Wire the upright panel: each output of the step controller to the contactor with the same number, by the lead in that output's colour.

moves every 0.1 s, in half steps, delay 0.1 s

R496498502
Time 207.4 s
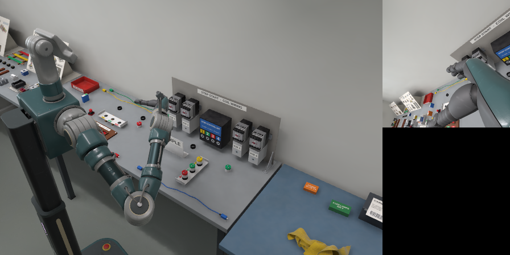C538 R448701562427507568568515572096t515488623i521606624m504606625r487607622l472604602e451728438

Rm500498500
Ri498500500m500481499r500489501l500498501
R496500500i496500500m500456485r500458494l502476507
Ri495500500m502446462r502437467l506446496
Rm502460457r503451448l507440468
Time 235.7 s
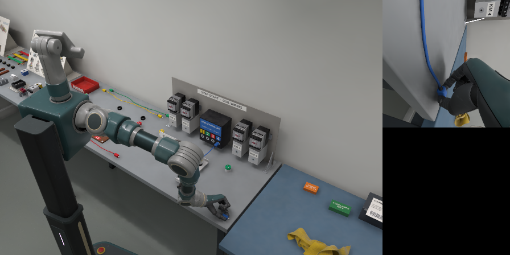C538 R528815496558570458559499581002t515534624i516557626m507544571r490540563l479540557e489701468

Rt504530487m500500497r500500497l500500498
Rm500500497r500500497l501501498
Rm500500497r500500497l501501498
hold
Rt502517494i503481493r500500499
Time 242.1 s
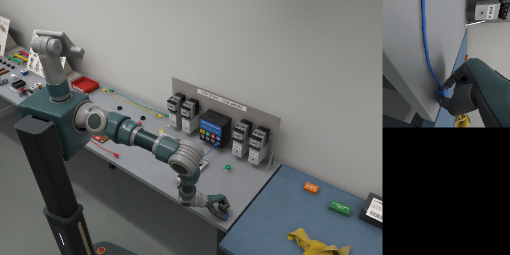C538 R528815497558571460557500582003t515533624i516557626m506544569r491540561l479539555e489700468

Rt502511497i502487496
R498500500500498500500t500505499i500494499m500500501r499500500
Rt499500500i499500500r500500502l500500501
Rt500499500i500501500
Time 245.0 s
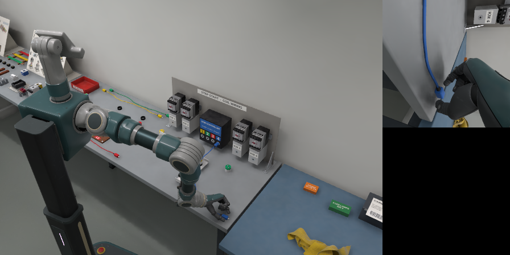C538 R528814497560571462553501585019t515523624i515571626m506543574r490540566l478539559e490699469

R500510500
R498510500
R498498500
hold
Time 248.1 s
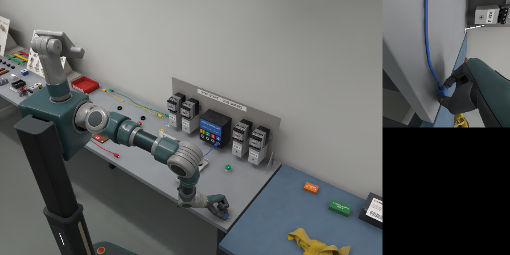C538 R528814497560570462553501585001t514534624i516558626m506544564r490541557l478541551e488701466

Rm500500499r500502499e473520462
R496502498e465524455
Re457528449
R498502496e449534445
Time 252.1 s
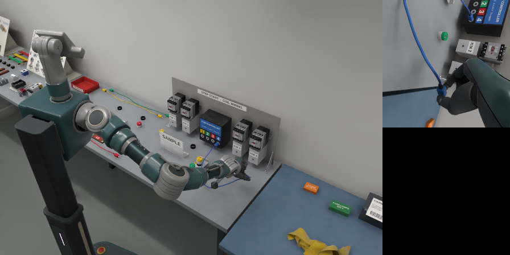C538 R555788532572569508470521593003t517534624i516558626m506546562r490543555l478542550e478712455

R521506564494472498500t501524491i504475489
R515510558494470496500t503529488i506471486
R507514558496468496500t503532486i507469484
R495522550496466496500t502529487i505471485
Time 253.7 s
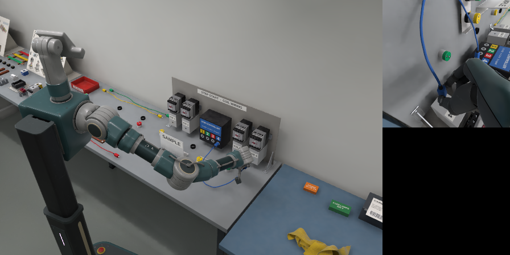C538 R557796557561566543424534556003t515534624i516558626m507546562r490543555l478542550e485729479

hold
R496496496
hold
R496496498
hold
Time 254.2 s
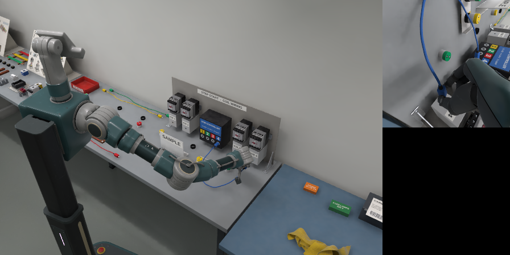C538 R556795557561566543424534556003t515534624i516558626m507546562r490543555l478542550e485728478

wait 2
R498498502
R502500506
R502502508
R502502506
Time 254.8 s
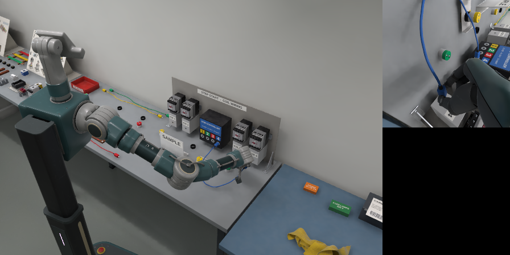C538 R557796558561566543424534556003t515534624i516558626m507546562r490543555l478542550e485729479

R502500506
R502500506
R502502506
R502502508
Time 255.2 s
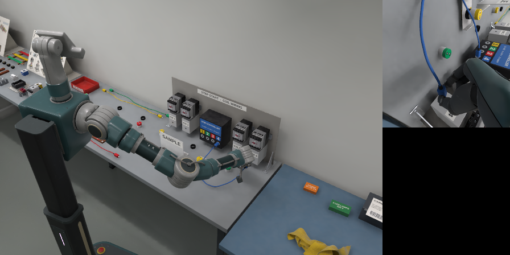C538 R558797560561566543424534556003t515534624i516558626m507546562r490543555l478542550e485730482

R502500508
R502500506
R502500506498500500500t502514496m500499501l501500501
R502500506
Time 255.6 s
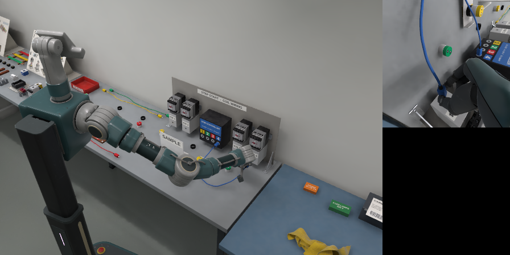C538 R560797561561566543424534556003t515534624i516558626m507546562r490543555l478542550e485731485

R502502506
R502502508
R502500508
R502498508
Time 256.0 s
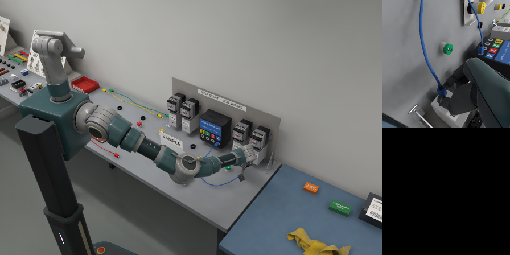C538 R561798563561567542424535555003t515533624i516558626m507545563r490543555l478542551e486732488

R502500506
R502502506
R502502506
R502498506
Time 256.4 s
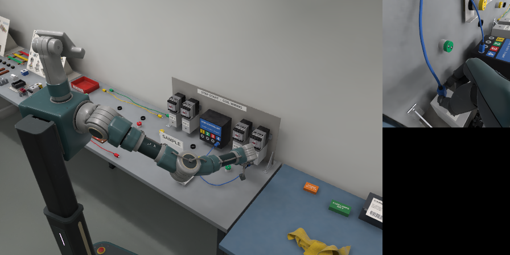C538 R563799565561567542424535555003t515533624i516558626m507545563r490543555l478542551e486733492

R502498508
R502498508
R500498506
R500498502
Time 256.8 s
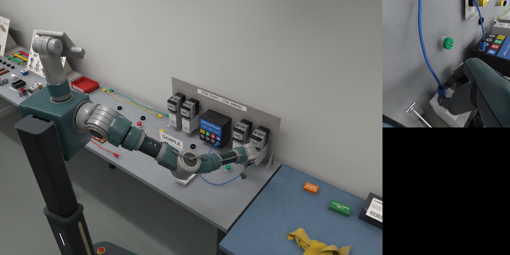C538 R564799567562567542424535555003t515533624i516558626m507545563r490543555l478542551e487733495

R500496502
R500496504
R500498504
R500498504
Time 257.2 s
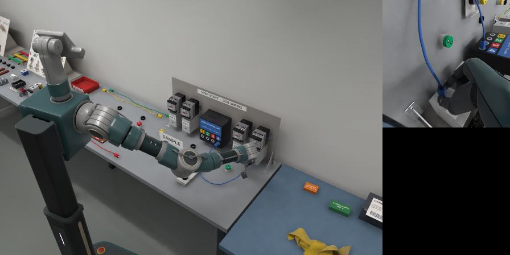C538 R565799568562567542424535555003t515533624i516558626m507545563r490543555l478542551e487733497

R498496504
R500496504t503516495i503482493
R502498504t503520493i503479491
R502498506t503523491i503476489
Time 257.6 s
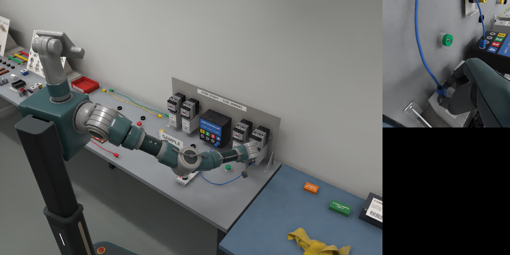C538 R565799569561567542424535555003t516533624i518558626m507545563r490543555l478542551e487733499

R496498498t503526490i503473487
Rt503527489i502472486
Rt504527489
R496496500i505473487
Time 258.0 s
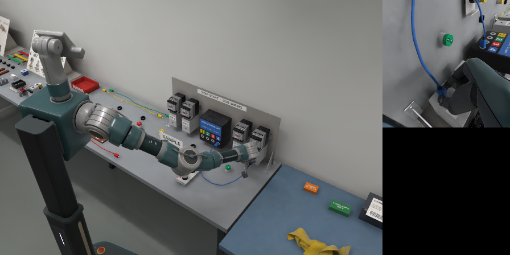C538 R565799569561567542424535555002t515534624i516557625m507545563r490543555l478542551e487733499

hold
hold
Rt505530487i506470485
R498496502t505532486i506469483
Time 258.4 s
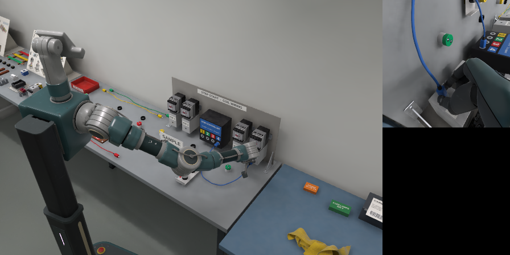C538 R565799569562567542424535555002t515534624i516557626m507545563r490543555l478542551e487733499

R500494502
R500492504t505531486
R502492504
R504494504
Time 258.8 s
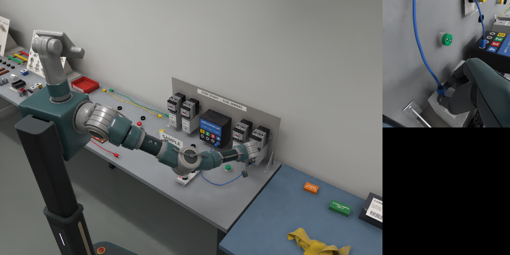C538 R565798569561567542424535555002t516534624i516557625m507545563r490543555l478542551e487733500

R504492504
R506490504
R508488502
R508492502
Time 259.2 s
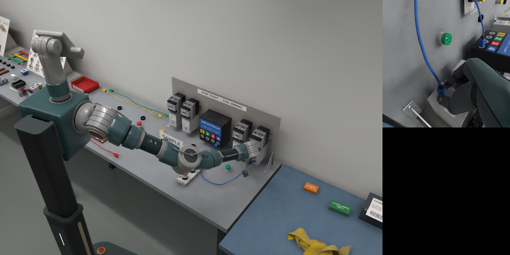C538 R566798570561567542424535555002t517535624i516558626m507545563r490543555l478542551e488733501

R508494502t502530487i506468483
R504496506
R502494508
R502492510
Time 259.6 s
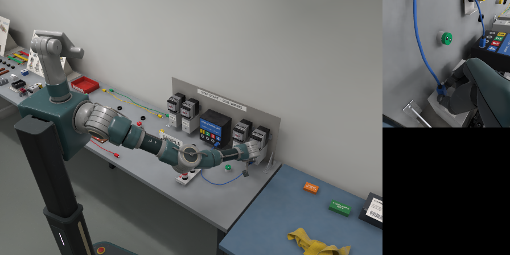C538 R566798570561567542424535555002t517535624i516558626m507545563r490543555l478542551e488733502

R502490510
R506490508
R510494504
R512494504
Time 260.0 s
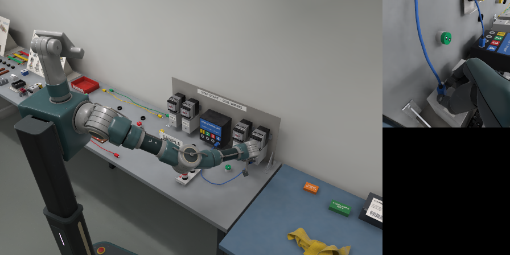C538 R566798570561568542424535555001t517535624i516558626m507545563r490543555l478542551e488733502

R514492504
R512490506t502530486
R510490510
R508490512
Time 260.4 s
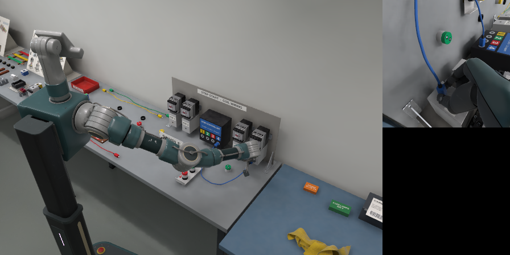C538 R566798570561568542424535554001t518536624i516559626m507545563r490543555l478542551e488732504

R506492514
R506496514
R506498514
R510496512
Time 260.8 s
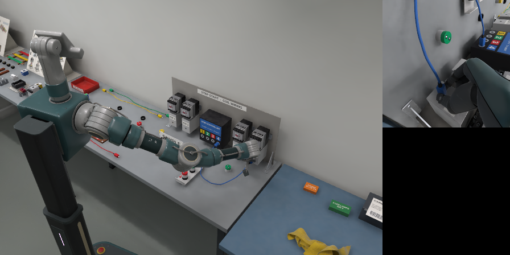C538 R566798570561568542424535555001t519536624i516559626m507545563r490543555l478542551e488732504

R512494510
hold
hold
R506494502
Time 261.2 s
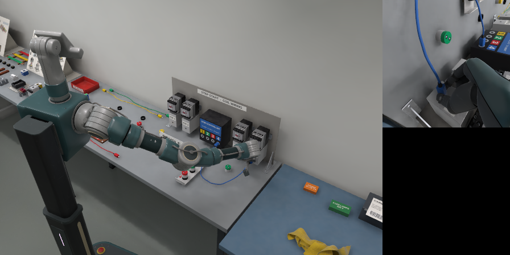C538 R567798570560568542424535554001t519536624i516559626m507545563r490543555l478542551e488732505

R500494496
hold
hold
R500492500
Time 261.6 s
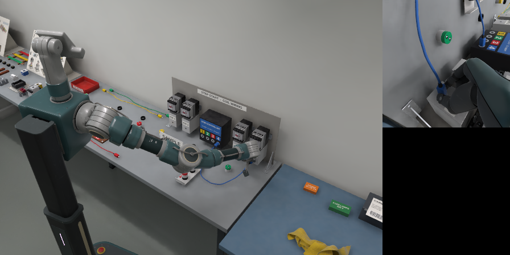C538 R566798570561567542424535555001t518536624i516559626m507545563r490543555l478542551e488733502

hold
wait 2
R500492496
R498492496t500523491i504474489
Rt500508497i501491497
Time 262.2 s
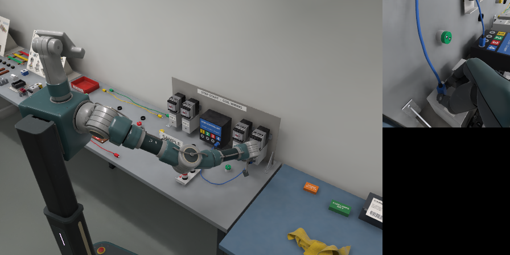C538 R566798570561567542424535555001t518536624i516559626m507545563r490543555l478542551e488733502

Rt500499500i499500500
R498494496t500499500i499501500
Rt500498500i500501499
Rt500497500i500500499
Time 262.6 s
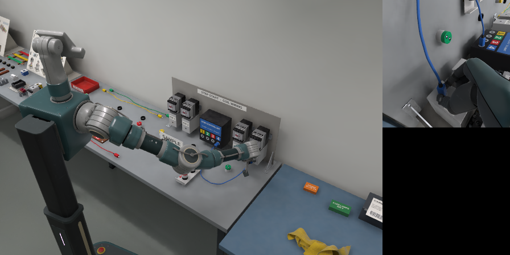C538 R566798570561567542424535555004t518535624i515562627m507545563r490543555l478542551e488733501

Rt500494500i500503499m500500502r500499501l500499501
Rt499495500r500499502
Rt498497500m500499507r500499505l501498505
Rm500499504r500499504l501499504
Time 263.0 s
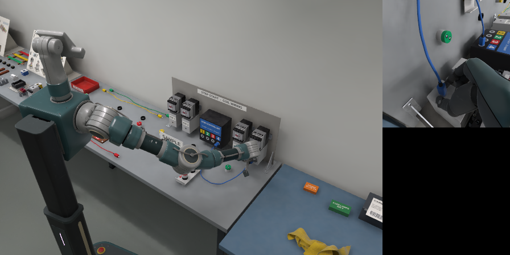C538 R567798570562567542424535555011t518530624i516566626m507545564r490542557l478541551e488733501

R494498498i499499500m500499507r500499506l501498504
R492498494t499500501m500500505r500499505l500499504
R488498488500500498500i500499500r500499505
R486498486500502498500t499500500m499500502r500500502l500501502
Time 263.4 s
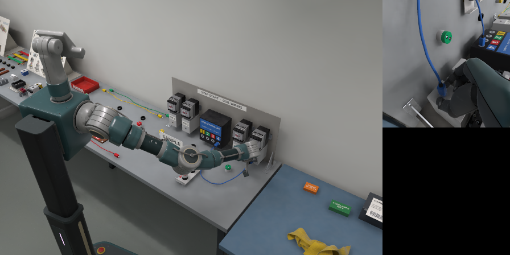C538 R566798569562567542424535555011t516528624i515566626m507543572r490541563l479538557e487733500

R484498486r500500501
R486498486500502498500m500500501
R486498486l500500501
R486498488
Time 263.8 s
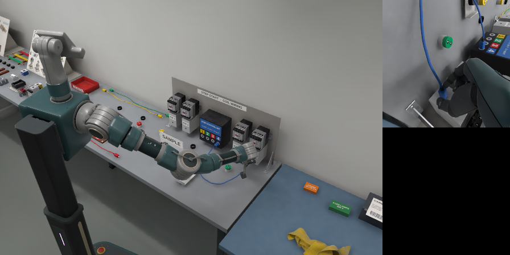C538 R564798566563566541426536556011t515529624i515566626m506543574r490540566l479539559e486733494

R486498488502500498500
hold
hold
hold
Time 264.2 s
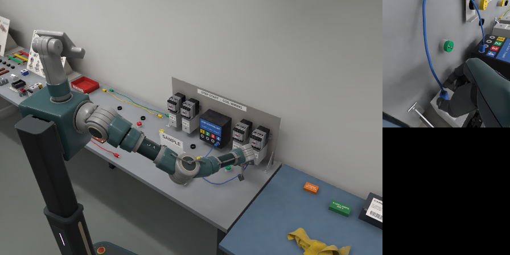C538 R562798564564565541426536557011t515528624i515566626m507543574r490540566l478539560e485733489

Rt500504500i500494500
R496498498
Rt500504500i500494500
Rt500504500i501494500
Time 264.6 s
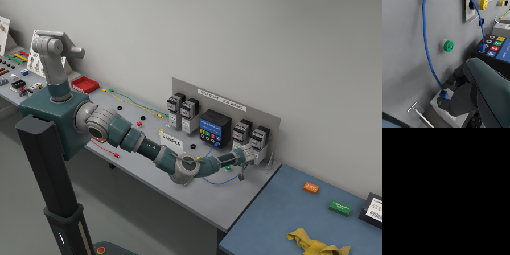C538 R562798564564565542426536557006t515531624i515561626m506543574r490540566l478539560e485733489

Rt500504500i501493500
Rt500504500i501493499
Rt500504500i501496499
Rt500504500i500499499
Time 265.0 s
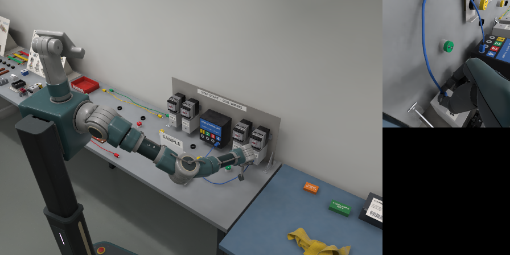C538 R562798564563565542426536557000t515536624i516556626m506543574r490540566l478539560e485733489

R498496498500502500500t501510496i502486495m500500499r500500499l501500499
Rt502522491i504474489m500500497r500500497l501500497
Rt502523490i505473488
Rt502518493i504479491m500500497r500500497l501500497
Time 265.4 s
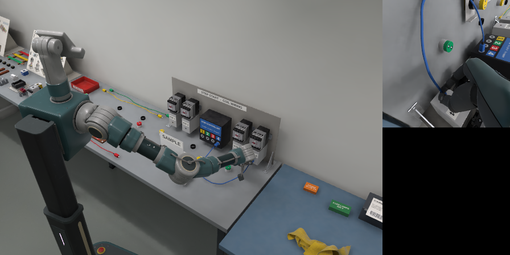C538 R562798564564565541426536557000t515538624i517553626m507543572r490540564l479539558e485733489

Rt502521491i504476489m500500497r500500497l501500497
Rt503524489i505473486m500500497
Rt504527487i506470484m500500497r500500497l500500498
Rt504527487i506469483m500500497l500500498
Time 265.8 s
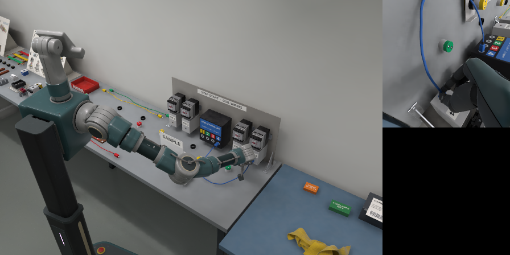C538 R562798564564565541426536557000t514540623i517552626m507544569r491540561l480539555e485733489

Rt504521491i505474488m500500497r499501497
Rt503516494i503480491r499501499l500501499
R498498500t503511496i503485494m500501499r499502500
R502498502t502505499i501491497m500500501r500501501l500501501
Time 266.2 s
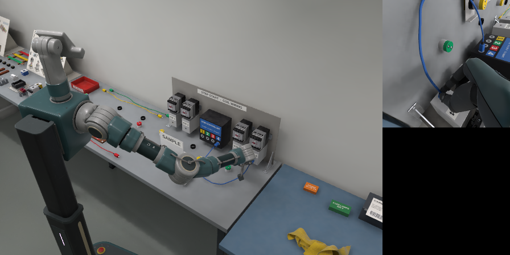C538 R562798564564565541426536557000t514540623i518552626m507544565r490541558l479540553e485733489

R504496502m500500503r500500502l500500502
R504496504
R506494506m500500503r500500502l500499502
R508494508r500500502
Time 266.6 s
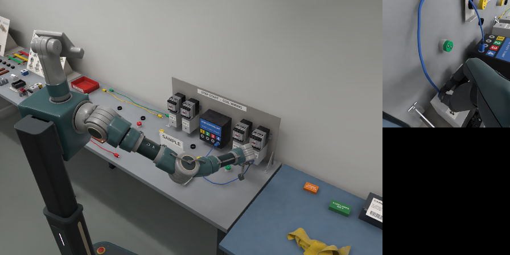C538 R562798564563566541426536557000t514540624i516552626m507544568r490541560l478540555e486733490

R510492508m500500502
R512490508l501500501
R514490508
R514496510
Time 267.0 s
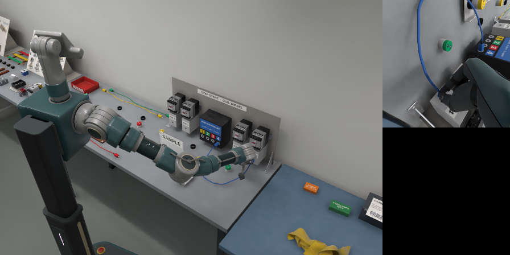C538 R562797564563566541426536557000t514540624i517552626m507544570r490541562l479539556e486733491

R512500512
R510500514
R510498516
R510494518
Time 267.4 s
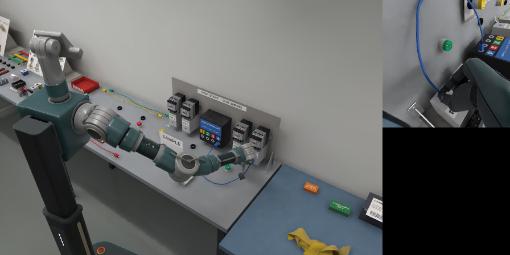C538 R562797564563566541426536557000t514539624i517551625m507544570r490541562l479540556e486733492

R512492518
R514494516
R518496514
R522498512
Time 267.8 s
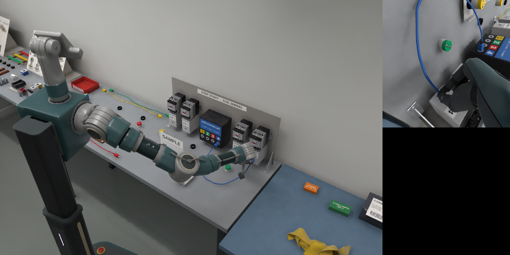C538 R562797565563566540426536557000t515539624i517550625m507544570r490541562l479540556e486733492

R522496514
R520494518
R518492522
R516494524
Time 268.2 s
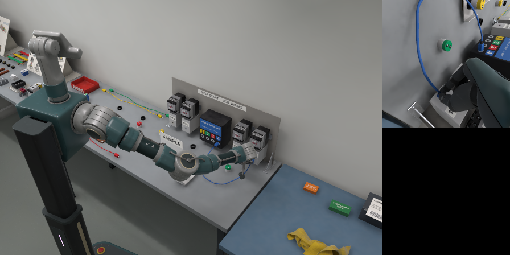C538 R563797565562567541425536556000t515539624i517550625m507544570r490541562l479540556e486733493

R516498524
R518502524
R520500524t501508498i501492497
R502502504500500500500 B500500500
